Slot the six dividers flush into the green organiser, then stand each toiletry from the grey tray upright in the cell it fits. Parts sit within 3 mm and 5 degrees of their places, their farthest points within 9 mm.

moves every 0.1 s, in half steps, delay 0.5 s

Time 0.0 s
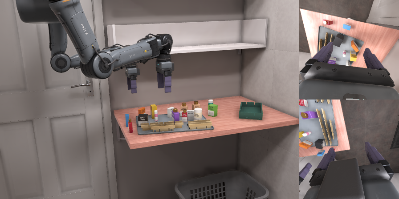C515 R514571560500600500526500403094e452531497 L473586624500600500475500597094e388537592

hold
L498502499
L487512495501504503500
L467528486503510510500
L443546476504514514500
L417562465504520518500
L389574455505526523500
L360580447503530529500
L331580439500534532500
L301574433497538533500
L278562431494540536500
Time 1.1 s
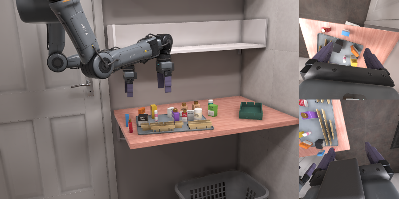C515 R515571560500600500526500403094e452531497 L466591622494600502481497598094e382536594

L263542432491538537500
L259520437489536537500
L261500444487532536500
L283482454487528531500
L310470463488524528500e455440527
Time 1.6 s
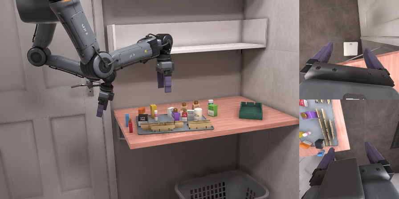C515 R515571560500600500526500403094e452531497 L424613606469595510513494599094e356527603

L348466474490520524500e465452515
L394470482492514518500e477466511
L443482495495506509500
L480494497
L498500499499500502500
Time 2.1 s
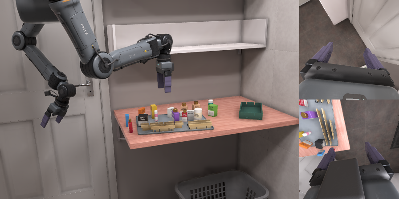C515 R514571560500600500526500403094e452531497 L359617590444581516544513589094e336508616

hold
hold
L500500500
R498502495500498500500
R493504485499494497500
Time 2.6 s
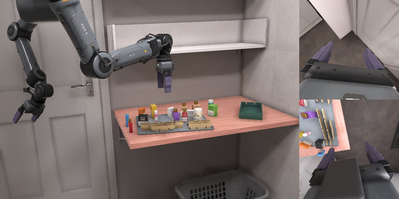C515 R514571560500600500526500403094e451531497 L333610586435574517551525582094e330500619

R483510469500488494500
R472512454499482491500
R461512442498474489500
R450508436498468487500e440522424
R436502433498464487500e429518418
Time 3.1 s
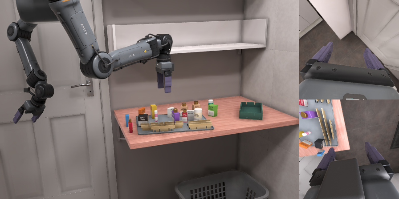C515 R514572560500600500527500404094e451531497 L334610586435574517551525582094e330500619

R428494434498462487500e429508412
R424486439498460489500e434498411
R421480447498460489500e436492416
R422476456499464491500e442486425
R432476465498468493500e452484439
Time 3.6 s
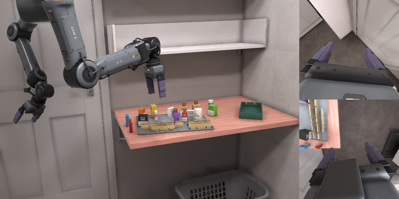C515 R504574545511599500548495412094e441536481 L334610586435574517551525582094e330500619

R447478475499474496500
R465484484501482498500
R483492494501492498500
R494498498
hold
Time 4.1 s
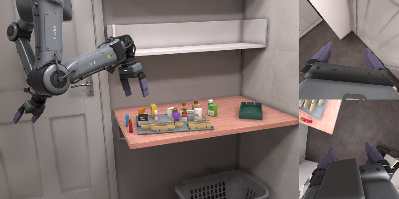C515 R482569531521598505575487435094e423535457 L334610586435574517551526582094e330500619

hold
hold
R502504501 L500504500
R500516500e499518504 L500516500e501516503
R500532500e499536504 L500532500e501534504
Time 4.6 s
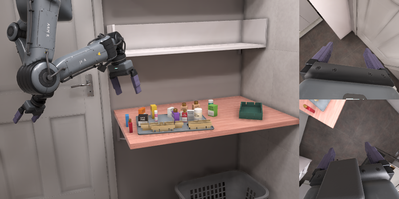C515 R476566528523597507582485444094e417533449 L334610586435574517551525582094e330500619

R500544500e501544503 L500544500e502544501
R500546500e503542499 L500546500e501544496
R500542500e502542501 L501542498e500542500
R500528500e499538504 L500530500e499532504
Le499514504
R500502500
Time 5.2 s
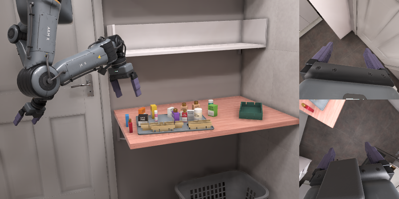C515 R476570528523597507582485444094e417536450 L334614586435574517551525582094e330504619

hold
R500502500
hold
hold
B503498505
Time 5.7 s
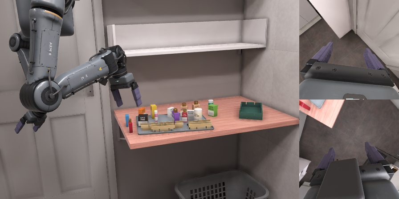C515 R476579528523597507582485444094e417546450 L334623586435574517551525582094e330513619

B509494513
B515490522
B520487530
L503500499 B526483539
B531480546
B536478553
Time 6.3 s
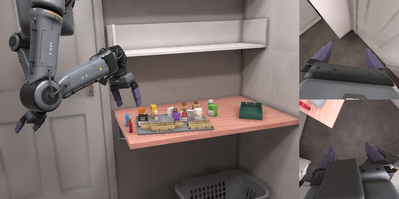C515 R476579528523597507582485445094e418546450 L333623585435574517550525583094e330513619

B540476559
B544473564
B547471569
B550470573
B552469577
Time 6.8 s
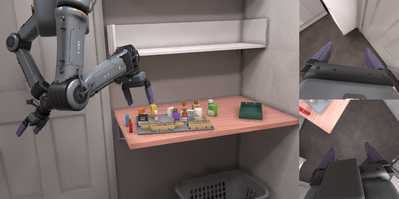C515 R490579533522597510588485455094e442546448 L342623572433574509539525588094e334513605

B554468579
B555468581
B555468581
B555468580
B554468578
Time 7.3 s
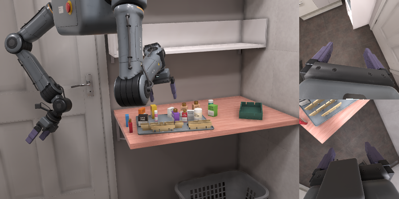C515 R515579549518597515597485479094e490546454 L362623549433574491516525595094e346513579

B552469576
B550471573
B547472568
B543474563
B538476557
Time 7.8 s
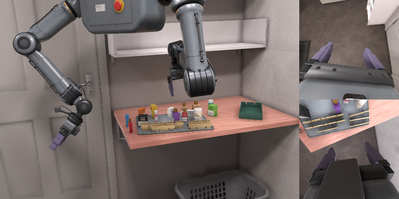C515 R539579576513597520598485509094e544546478 L393623529439574471486525596094e369513553

B534479551
B530482544
B524485536
B518488528
B513491520
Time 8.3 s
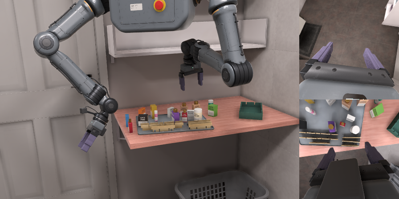C515 R553579605507597523592485536094e584546512 L425623521449574456461525588094e396513537

B507495512
hold
hold
hold
hold
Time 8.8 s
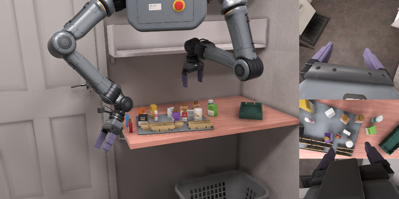C515 R557579623503597524585485550094e602546536 L444623520456574448447525581094e412513531

hold
hold
R486508491498496499460
R471516481494490498460
R455524472493478495460
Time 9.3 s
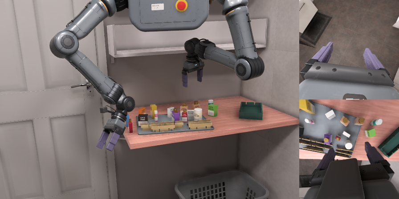C515 R557579625503597524584485552094e604546539 L446623519457574448446525580094e414513530

R442528465493468495500
R439532462491464495500
R437532461491464495460
R437532463493464495460
R439532464493464495463
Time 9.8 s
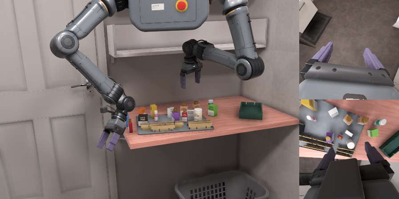C515 R553581622502598521581486557094e604546540 L446623519457574448445525580094e414513530

R439532462493464495500
R437530461493462495500
R439532462492462497500
R440536464492464497500
R446544466492464497500
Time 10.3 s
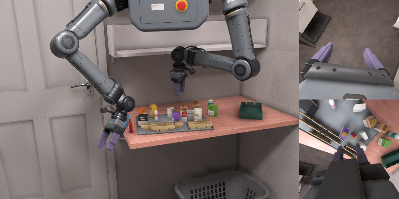C515 R536590612502599515557486581033e603547547 L446623519457574448446525580094e414513530

R453554471494464500500
R466564477494464500500
R478566484494466500500
R486560491494474500500
R495548496494482500500
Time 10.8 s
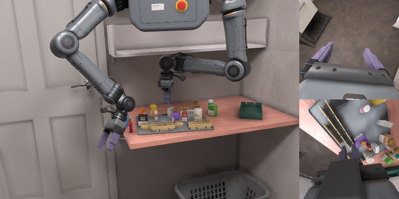C515 R519600602502600509524490597018e596549553 L446623519457574448446525580094e414513530

R499530497493490502500
R499516497493496502500
R499508497496500501500
hold
hold
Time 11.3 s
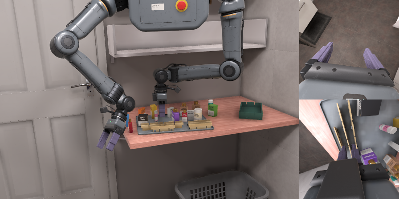C515 R512616597501600504494496600018e592550562 L446623519457574448446525580094e414513530

R502514501
R502528501
R504534501
R502536501
R500532500
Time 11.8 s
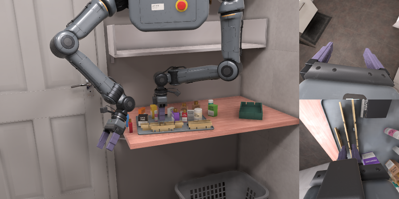C515 R512620597500600500491500600018e590550562 L446623519457574448445525580094e414513530

R498524499
R498514499500502500500
hold
hold
R502500501500500500482
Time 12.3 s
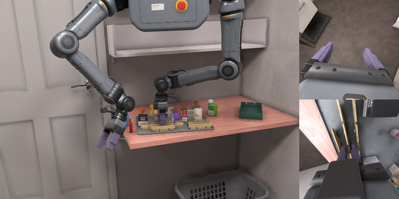C515 R513628597500600500492500600018e592550567 L446623519457574448445525580094e414513530

hold
R500500500
hold
hold
hold
hold
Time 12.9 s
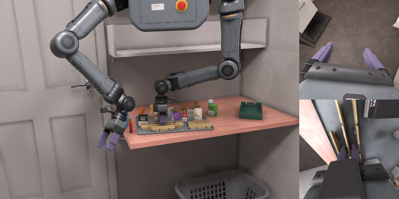C515 R512630597500600500492500600018e592550569 L446623519457574448446525580094e414513530

hold
R500480500
R500458500
R500432500
R506412502500502500500
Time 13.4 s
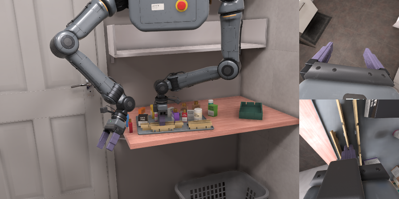C515 R512630596500600500492500600002e591550569 L446623519457574448445525580094e414513530

R525408509500512500500
R549418517501524498500
R574444526501532498500
R587472530501536498500
R594492533500538500500
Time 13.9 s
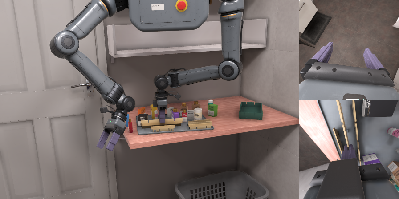C515 R512621597500600500492500600002e591550563 L446623519458574448445525580094e414513530

R594502535500538500500
R594506535501538498500
R594504535501538498500
R594504535500538500500
R592504534500538500500
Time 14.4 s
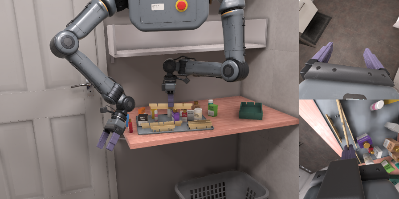C515 R527603602500600500515500599002e591549543 L446623519458574447445525580094e414513530

R592504534501538498500
R594504535501538498500
R594504535501538498500
R592504534501536498500
R594504535501536498500
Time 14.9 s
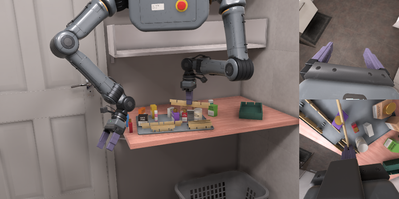C515 R553604611499600500550501587002e590546532 L446623519458574448445525580094e414513530

R594504535501538496500
R594504535501538496500
R593504537501538496500
R593504537501538496500
R596504536500538494500
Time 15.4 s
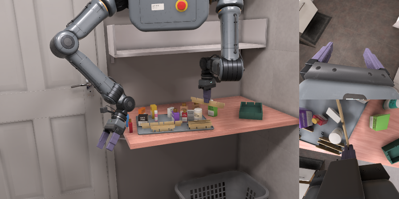C515 R579606621500600500577500564002e581546533 L446623519457574448445525580094e414513530

R594504533500538494500
R594502533502536494500
R594504535503536497500
R594504535504538495500
R594502535504538495500
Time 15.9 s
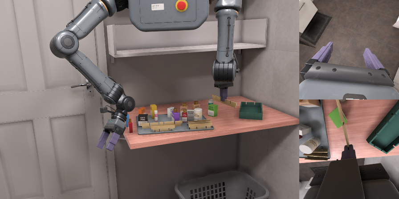C515 R605607630502600500595498532002e579549545 L446623519457574448445525580094e414513530

R594504533502536494500
R590512534501536496500
R582522531504532495500
R557532520504522495500
R529538508501512496500
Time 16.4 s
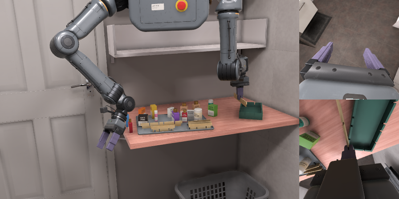C515 R631608640507600500600493496002e589550559 L446623519458574448445525580094e414513530

R509532503499504496500
R501520503501500496500
hold
hold
R500500500
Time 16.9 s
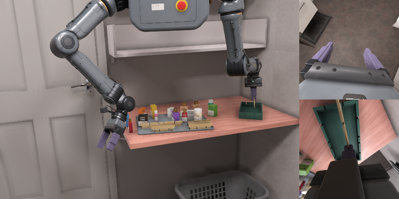C515 R654613648510599500593490466002e602548571 L446623519458574448446525580094e414513530

hold
hold
R500504500
R499510502
R499512502
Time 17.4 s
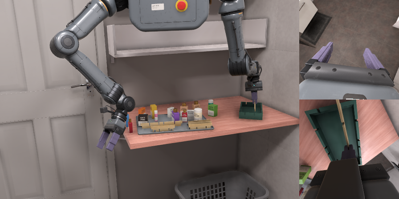C515 R655618648512599500593488464002e604547571 L446623519457574448445525580094e414513530

R498512499
R499508497
R499506496
R499502497
R499502497498500499500
R498504499496500501500
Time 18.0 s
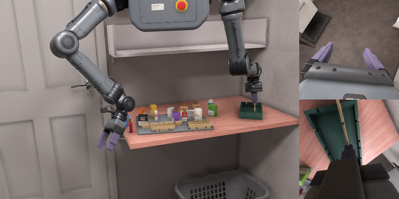C515 R655620649512599500593488464002e604547572 L446623519457574448445525580094e414513530

R500506500495500502500
R502506501495500502500
R502510501
hold
R500506500
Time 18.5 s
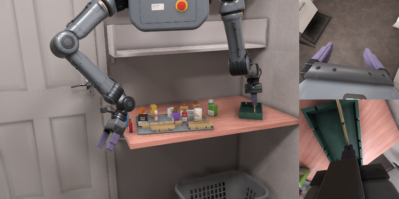C515 R655621648513599499593488464002e604547571 L446623519457574448445525580094e414513530

hold
hold
R498510499
R496514499
R497516497
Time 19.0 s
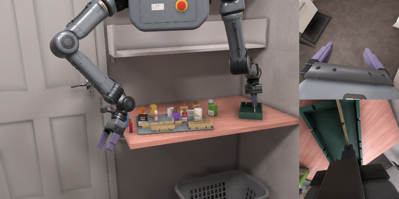C515 R655622648511599496593488465002e606547573 L446623519457574448445525580094e414513530

R495516496
R495514496
hold
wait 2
R494512498
R492514497497500501500
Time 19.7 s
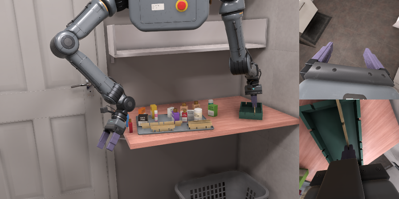C515 R655624648512599496593488465002e606547573 L446623519458574448445525580094e414513530

R495516496497500503500
R495518496501500504500
R495518496503500510500
R495518496505500515500
R495518496504500514500
R495516496501500509500
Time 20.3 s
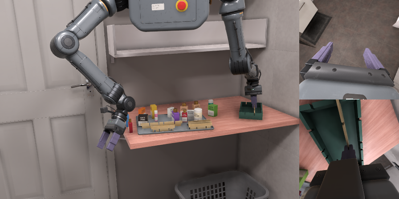C515 R655625648512599495593487465002e606547574 L446623519458574448446525580094e414513530

R495514496502500507500
R495516496502500507500
R495516496
R495516496
R495518496
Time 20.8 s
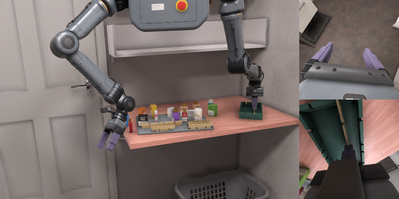C515 R655627648503600498593496464002e604546577 L446623519458574448446525580094e414513530

hold
R497512497
R498508499
hold
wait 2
R497510497
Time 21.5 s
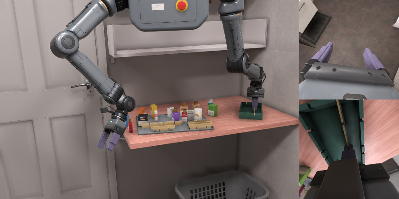C515 R655628648500600500593500465002e604546578 L446624519458574448446525580094e414513530

R495512496496500501500
R494516494
R494518492495500502500
R493520491
R494518494
R495512496
R499506497
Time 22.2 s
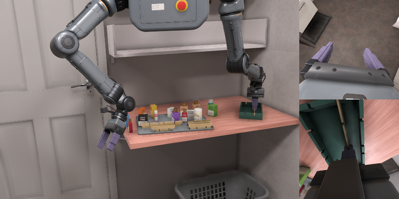C515 R655628648500600500594500465002e604546578 L446623519458574448446525580094e414513530

R498504499
hold
hold
R497508497
R497512497
R496514494
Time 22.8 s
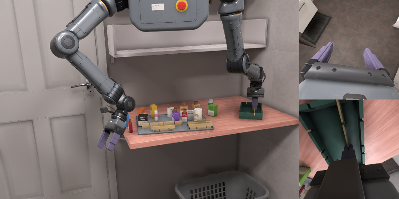C515 R655628648500600500593500464002e604546578 L446623519458574448445525580094e414513530

R494518494
R493522491
R491524490
R491526490
R493524491
R496516494
R498508499
R500506500
